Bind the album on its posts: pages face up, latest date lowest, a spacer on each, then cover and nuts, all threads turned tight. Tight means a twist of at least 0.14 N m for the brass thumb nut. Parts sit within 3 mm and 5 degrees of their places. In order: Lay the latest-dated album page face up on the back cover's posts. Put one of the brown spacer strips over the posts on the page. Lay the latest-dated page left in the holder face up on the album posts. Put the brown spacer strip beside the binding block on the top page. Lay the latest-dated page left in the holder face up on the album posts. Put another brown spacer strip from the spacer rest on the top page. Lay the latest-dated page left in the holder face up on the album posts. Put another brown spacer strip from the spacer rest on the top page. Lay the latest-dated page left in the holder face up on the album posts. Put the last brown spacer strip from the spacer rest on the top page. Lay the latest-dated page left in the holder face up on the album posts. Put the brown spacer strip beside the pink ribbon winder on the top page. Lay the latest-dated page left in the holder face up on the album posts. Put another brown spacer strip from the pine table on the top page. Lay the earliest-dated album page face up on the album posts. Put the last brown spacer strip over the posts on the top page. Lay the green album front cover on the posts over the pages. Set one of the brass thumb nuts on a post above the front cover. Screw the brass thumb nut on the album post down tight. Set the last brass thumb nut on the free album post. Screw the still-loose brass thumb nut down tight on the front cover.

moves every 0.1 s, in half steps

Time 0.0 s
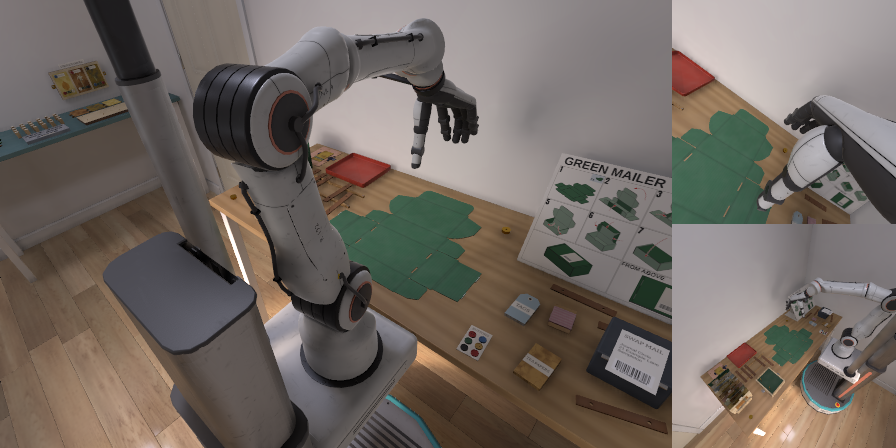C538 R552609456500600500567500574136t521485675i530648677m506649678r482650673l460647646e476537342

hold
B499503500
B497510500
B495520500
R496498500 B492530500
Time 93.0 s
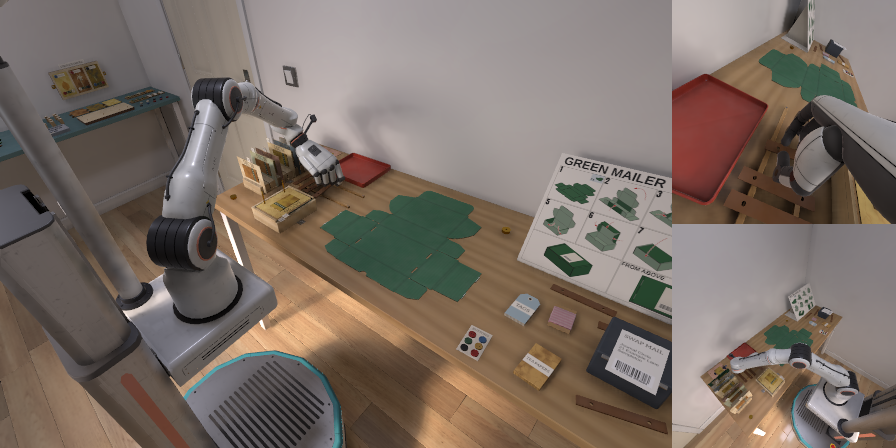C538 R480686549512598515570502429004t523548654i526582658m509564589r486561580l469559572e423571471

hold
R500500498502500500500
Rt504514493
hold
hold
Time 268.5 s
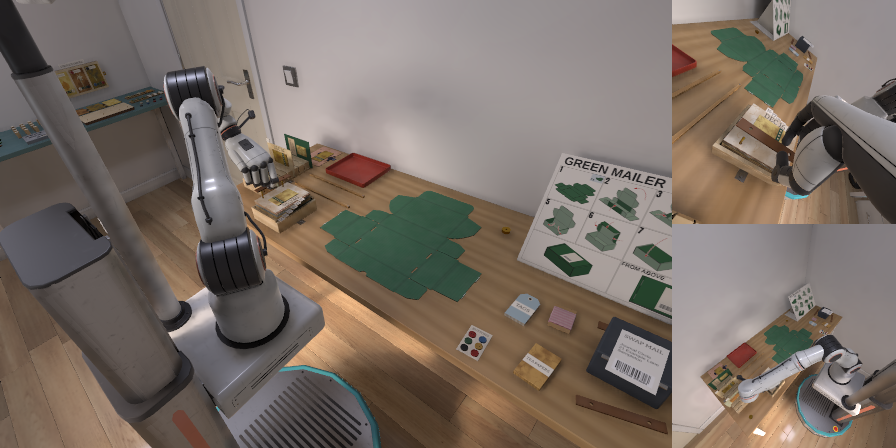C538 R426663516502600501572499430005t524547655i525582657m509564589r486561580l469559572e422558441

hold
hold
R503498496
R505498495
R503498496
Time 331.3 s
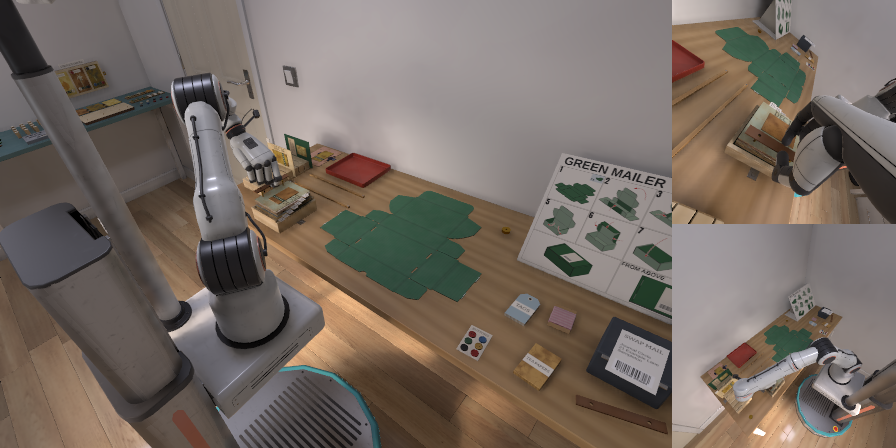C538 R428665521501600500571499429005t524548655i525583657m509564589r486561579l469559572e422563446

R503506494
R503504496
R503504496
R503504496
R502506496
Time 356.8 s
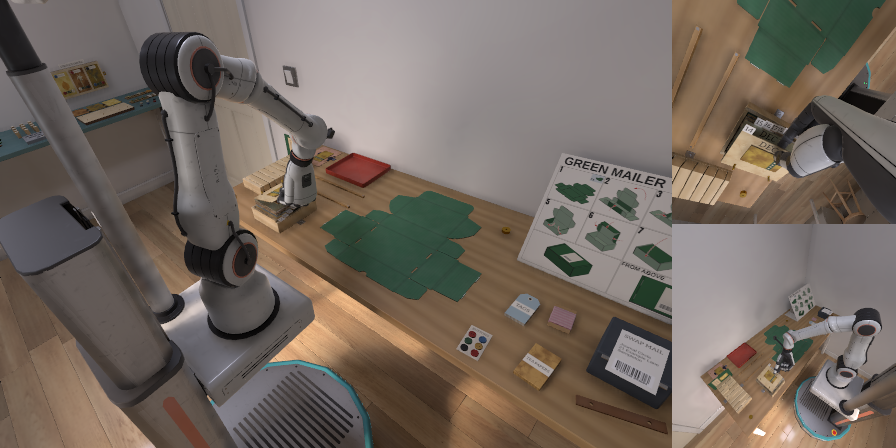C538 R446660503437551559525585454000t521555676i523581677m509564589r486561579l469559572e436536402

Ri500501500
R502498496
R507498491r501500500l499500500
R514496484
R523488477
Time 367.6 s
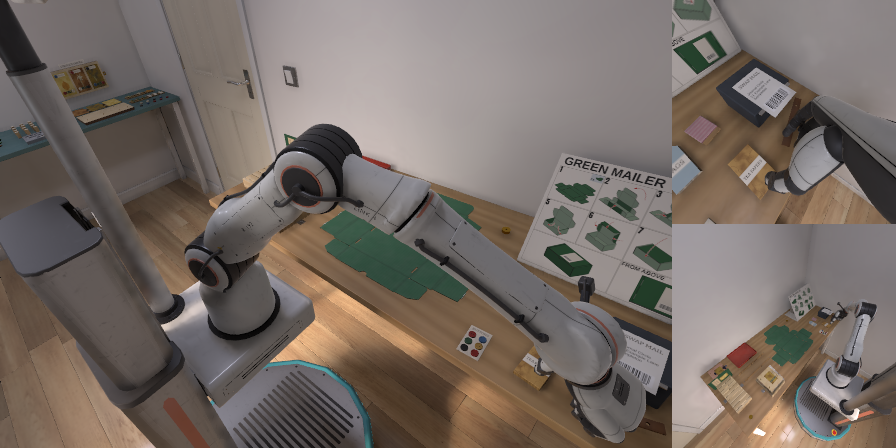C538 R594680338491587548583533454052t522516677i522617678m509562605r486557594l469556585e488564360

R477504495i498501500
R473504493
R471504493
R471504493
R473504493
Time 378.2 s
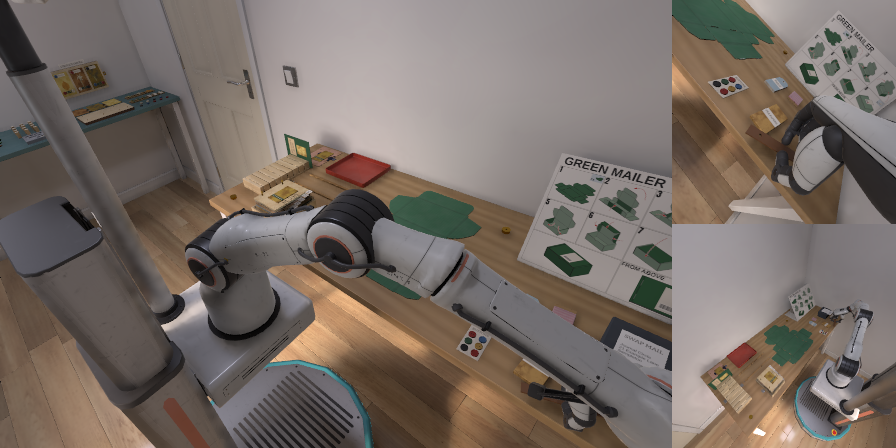C538 R591682331502600503542496591004t525548655i526583657m509562590r486559581l469559573e497584348

R484474518m500502499r500502499
R472452534
R459434545
R450426556
R447428561
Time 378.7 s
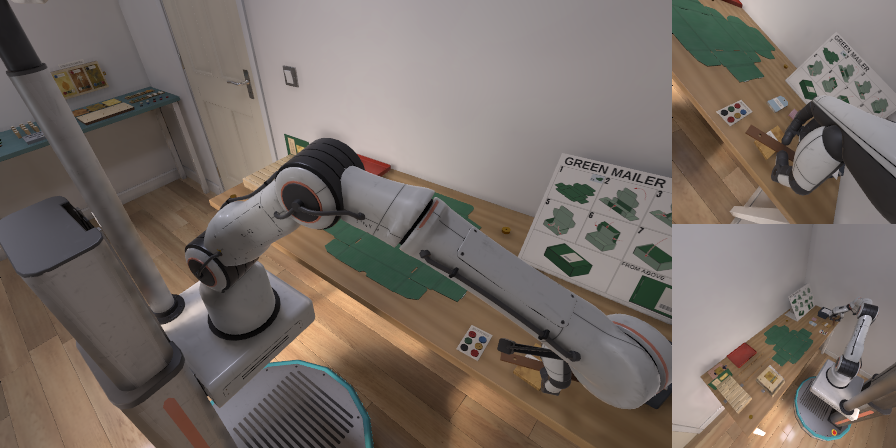C538 R582668342502600503542496591004t525548655i526583657m509564589r486560580l469559573e489567355

R442434568
R438442570
R436450572
R435452576
R435458576
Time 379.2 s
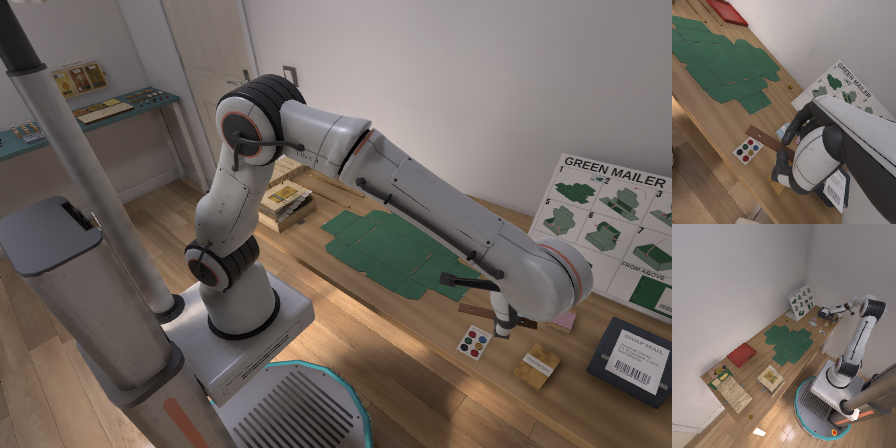C538 R565653361503600503542497591004t525548655i526583657m509564589r486560580l469559573e471548368

R435462576501500506500
R440468574502502514500
R446472569503504522500
R451478562502506530500
R457480560500506534500
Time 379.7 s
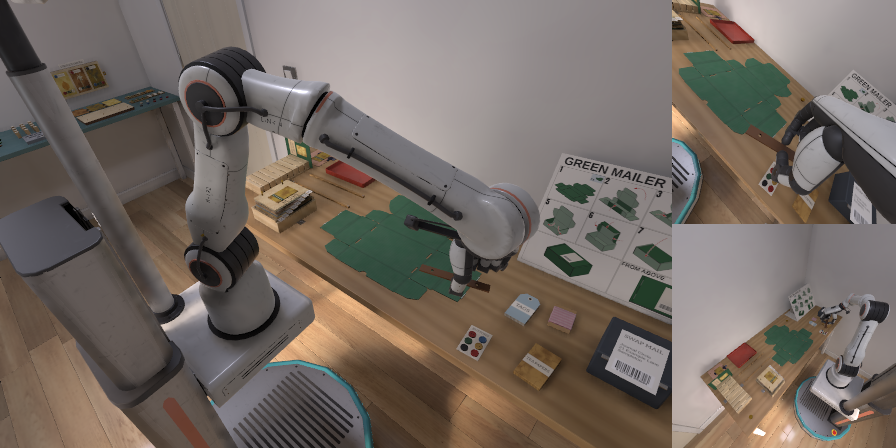C538 R549645380486599503545504589004t525548655i526583657m509564589r486560580l469559573e458540379

R459482559500508536500
R459484559499510538500
R457486560494510537500
R457488560492510535500
R455488562490512533500
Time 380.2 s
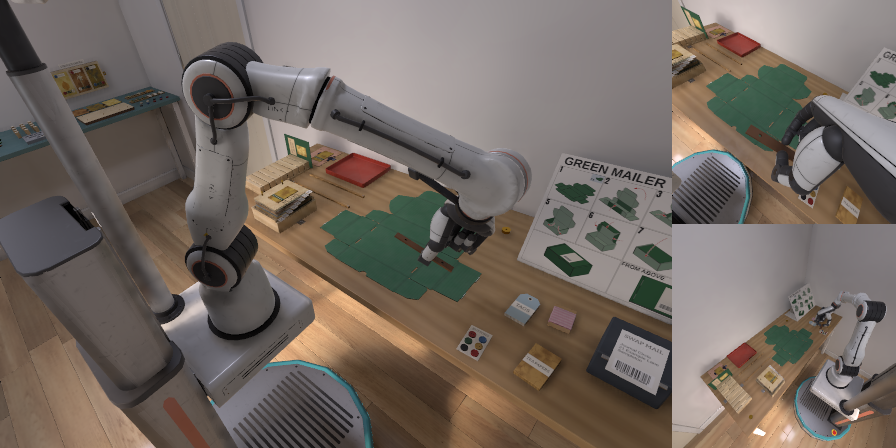C538 R536641396455589500549524584004t525548655i526583657m509564589r486560580l469559573e458540383

R453490562486512534500
R453492562484512532500
R453494562483514528500
R453494562481514526500
R451494564477514525500
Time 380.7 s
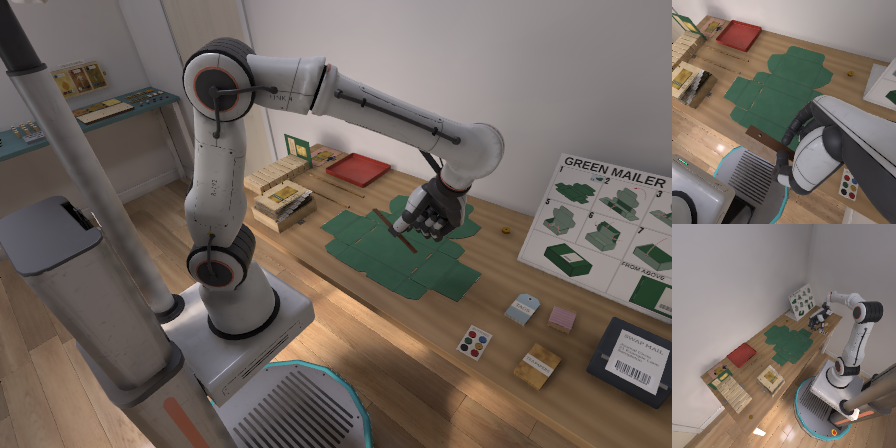C538 R522639412432573493548551571004t525548655i526583657m509564589r486560580l469559573e456539389

R449496565474514521500
R449496565474514519500
R449496563474516517500
R453498558473516513500
R468498536483510506500
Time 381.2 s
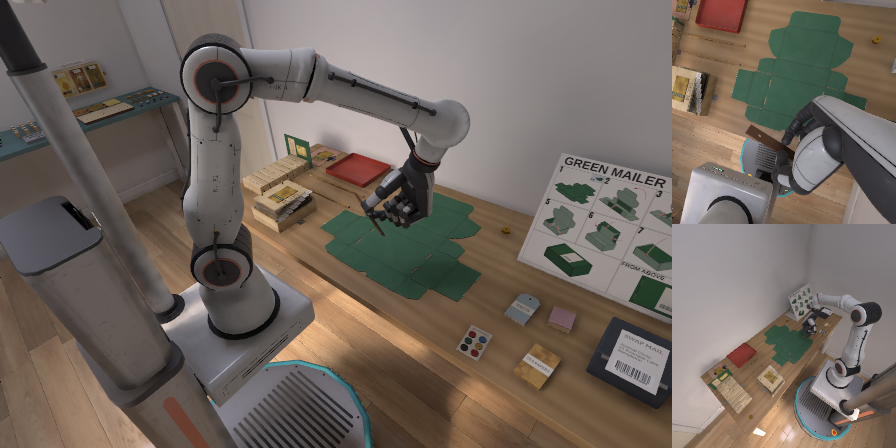C538 R508637429420559487547574548004t525548655i526583657m509564589r486560580l469559573e452538394

hold
hold
R502500498
R500500500
hold
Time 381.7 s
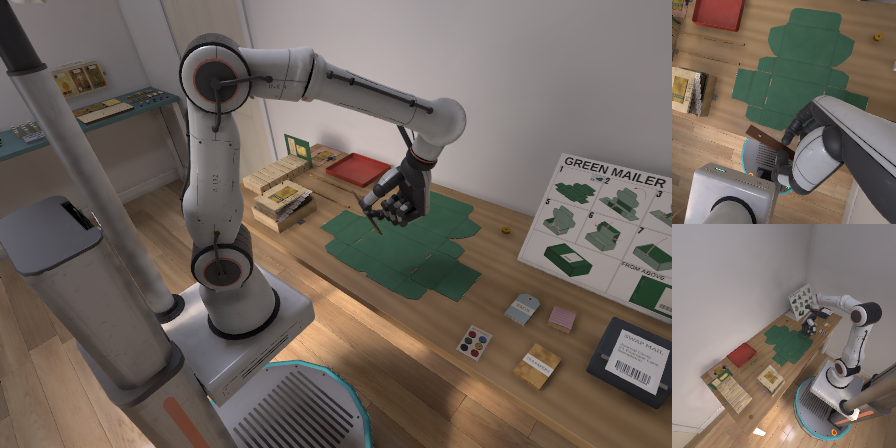C538 R508637429420559487547574548004t525548655i526583657m509564589r486560580l469559573e451538394

R488498514494504503500
R467500540481510506500
R451500560471514508500
R445500565468516504500
R445500563468518500500
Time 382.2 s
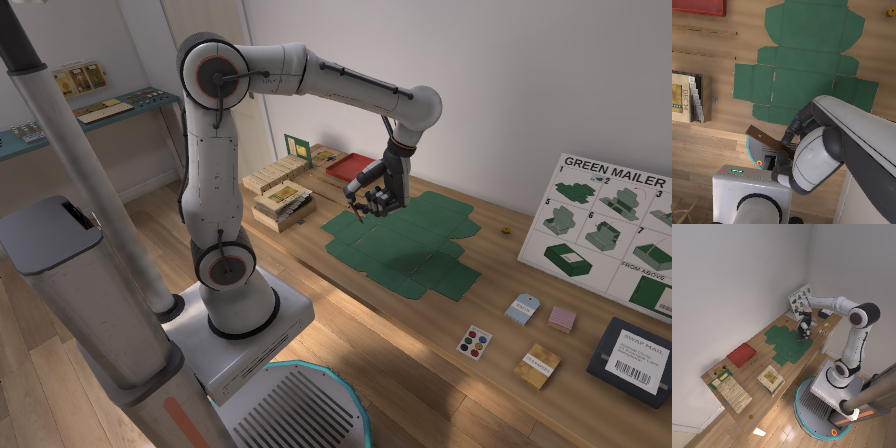C538 R497637442416552484548584525004t525548655i526583657m509564589r486560580l469559573e449537398

R445502561468518498500
R445502563469516496500
R447502563471516491500
R447502563471518489500
R447504561472518487500
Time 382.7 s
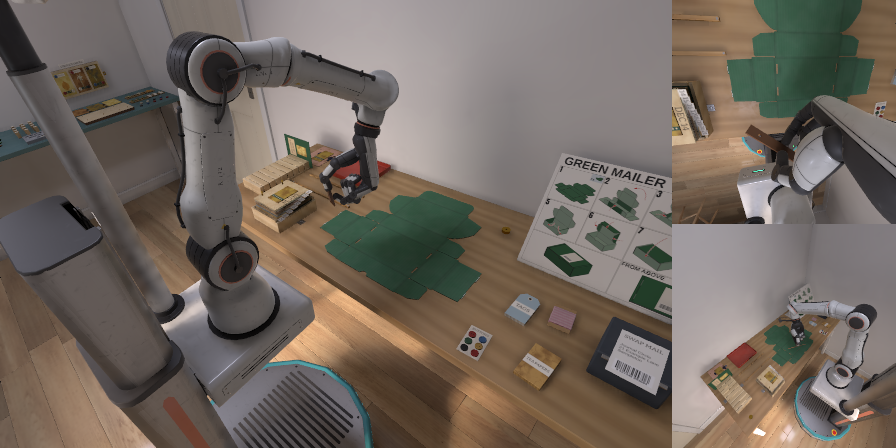C538 R483638459418554482556583491004t525548655i526583657m509564589r486560580l469559573e446537403

R445504561474518483500
R445504561475518481500
R445504561477518481500
R447506559479516478500
R447508559483516476500
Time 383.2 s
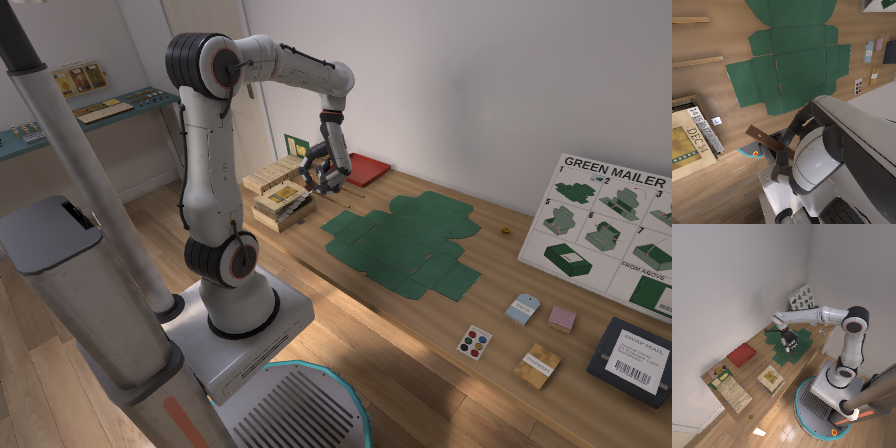C538 R468641476427566481567565464004t525548655i526583657m509564589r486560580l469559573e443538410

R445508559485518474500
R445510559486518471500
R446510557488516471500
R446512557490516471500
R448514555494516470500
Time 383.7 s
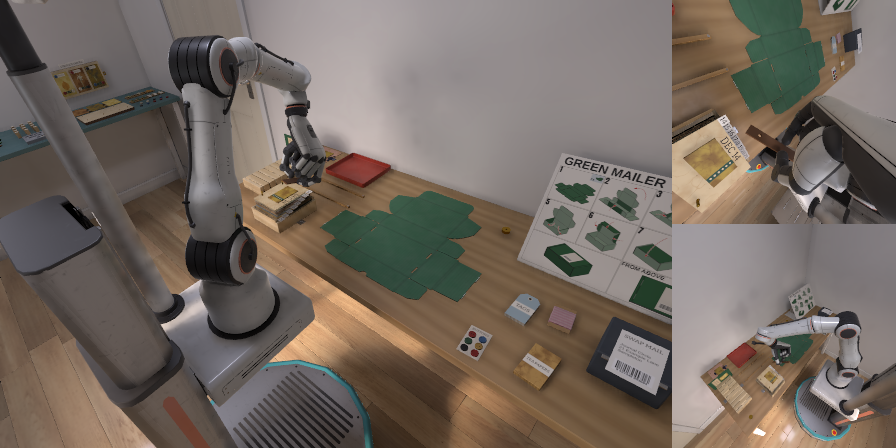C538 R454645493446582482575538447004t525548655i526583657m509564589r486560580l469559573e439541421

R448518553498514470500
R446518551500514468500
R448520551502514468500
R450524550504514469500
R451530546508514469500
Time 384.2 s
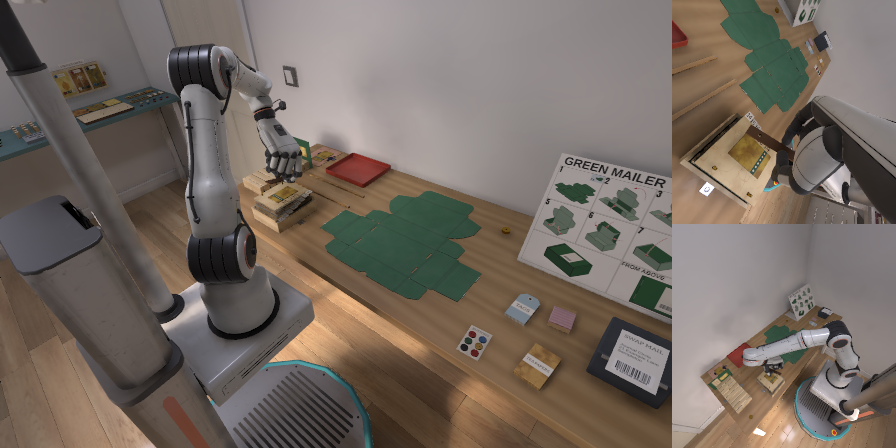C538 R441652507472595488576514437004t525548655i526583657m509564589r486560580l469559573e431546433

R455534542512512468500
R456536540512512470500
R458534539512512470500
R466530532511510476500
R476520521510506483500
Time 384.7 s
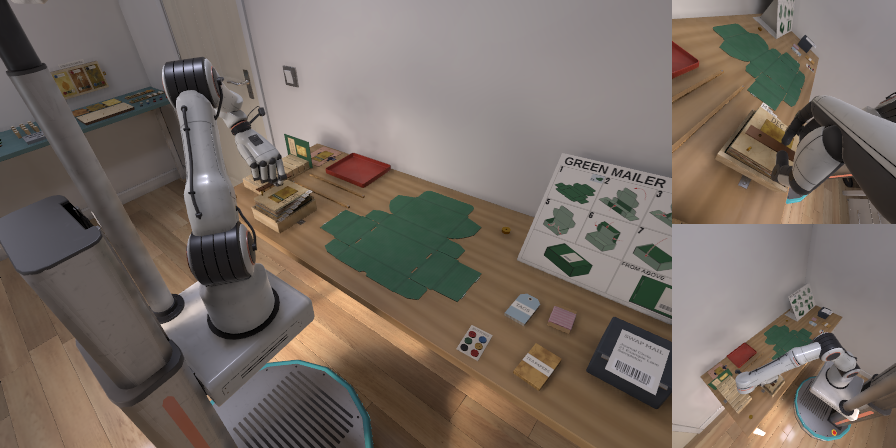C538 R431662518498600499571500430004t525548655i526583657m509564589r486560580l469559573e422554444

R489510509507502491500
R496502502
hold
hold
hold
hold
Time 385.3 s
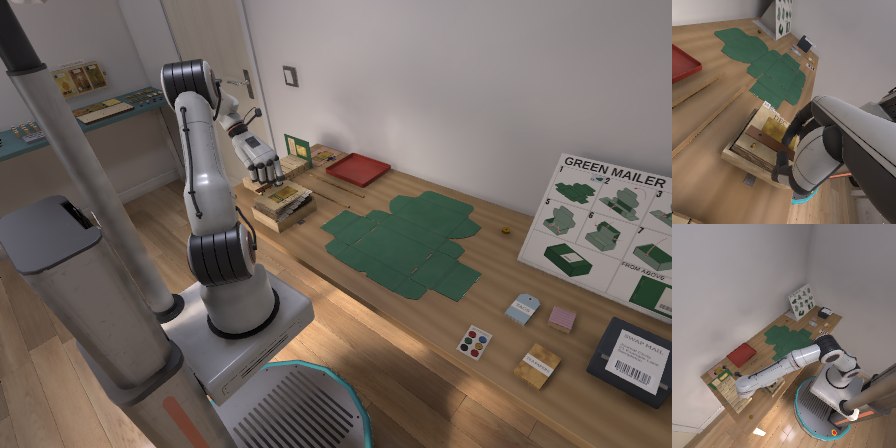C538 R430663520500600501571500430004t525548655i526583657m509564589r486560580l469559573e420555445

hold
R501498494
R503498494
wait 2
R500498498
hold
R496498500
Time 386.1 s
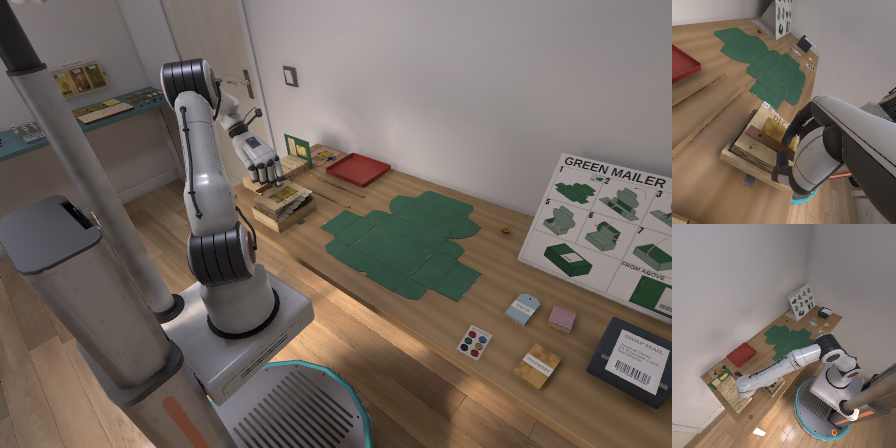C538 R430663519500600501571500430004t525548655i526583657m509564589r486560580l469559573e420555445

R494500503
R493502505500500498500
R493502505
R491500505502500500500
R493500505
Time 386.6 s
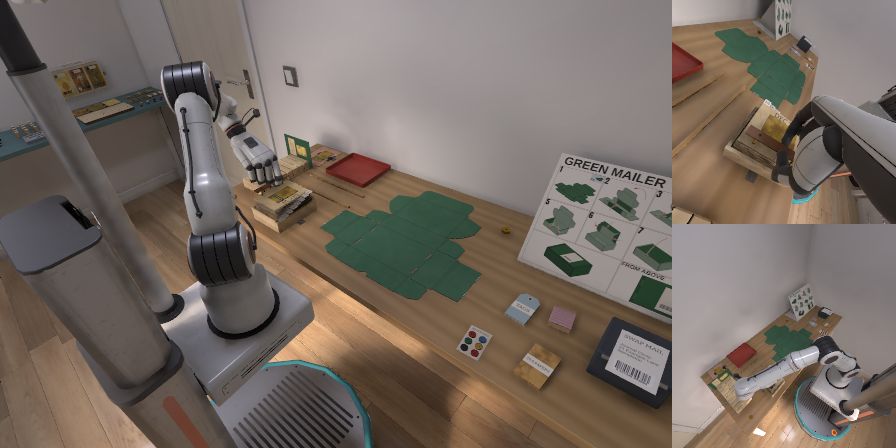C538 R428663521501600501571500429004t525548655i526583657m509564589r486560580l469559573e419556446

R493502505
R495504505
R498506500
R502506498
R503506496
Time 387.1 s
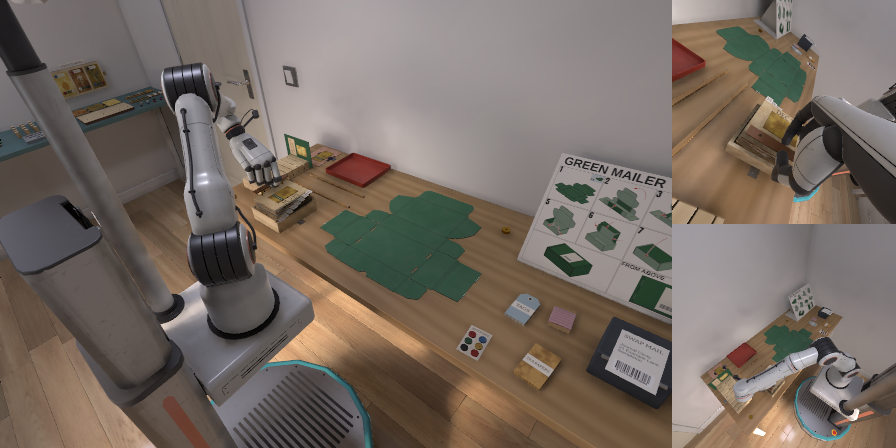C538 R427665522501600501571500429004t525548655i526583657m509564589r486560580l469559573e418557447

R503506496
R503504494
R502504496
R502506498
R500508498
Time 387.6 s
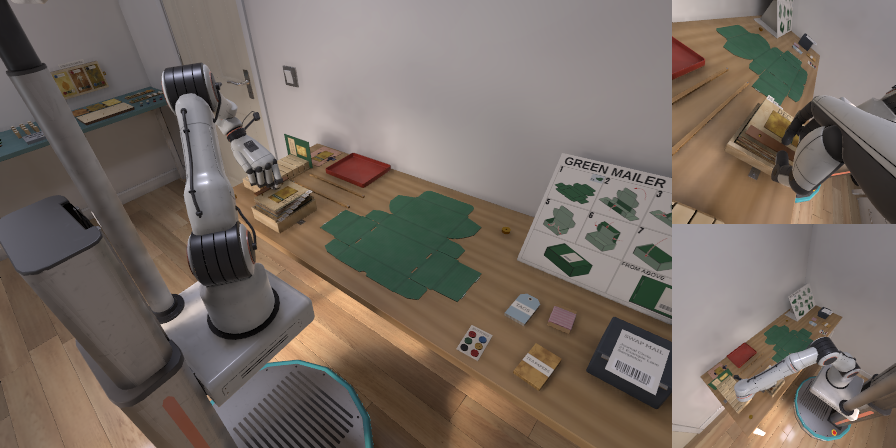C538 R428667521501600501571500430004t525548655i526583657m509564589r486560580l469559573e418558448

R500506498t502513494r499501499
R500504498
R500502498
hold
hold
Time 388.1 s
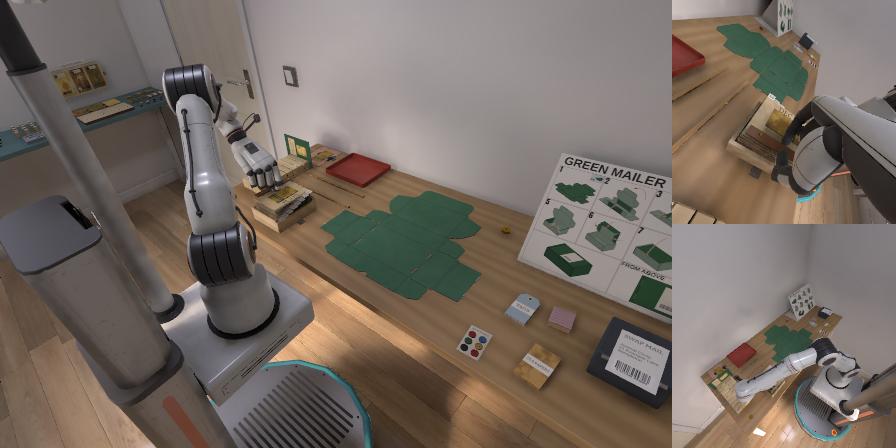C538 R428669521501600501571500429004t525548655i526583657m509564589r485561580l469559573e418558448

hold
R500500498
hold
R498502498
hold
